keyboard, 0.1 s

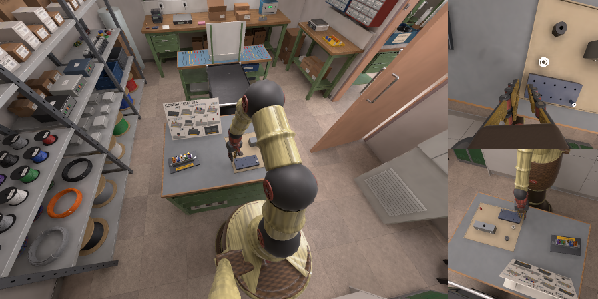R 64 921 518, 0 100 -1, 89 1 46, 20. Base. Camera 1028, 0 85 53, 100 0 0

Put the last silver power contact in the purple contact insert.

> d29 f2 s1
